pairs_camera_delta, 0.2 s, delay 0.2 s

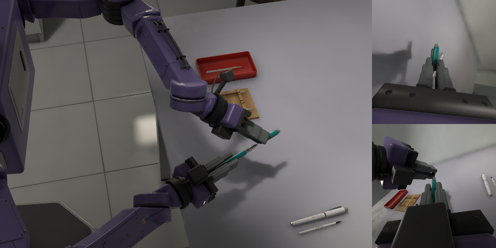R 97 83 1377, 80 -45 40, 59 73 -35, 10. L 170 28 1414, 79 44 43, 46 3 -89, 12. Camera 1983, -1 -66 -75

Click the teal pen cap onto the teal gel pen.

R: position x=+0 y=+0 z=+0 grip=-10 | L: position x=-35 y=+21 z=-17 rotation rx=+0.1 ry=+0.0 rz=+0.0 grip=-12
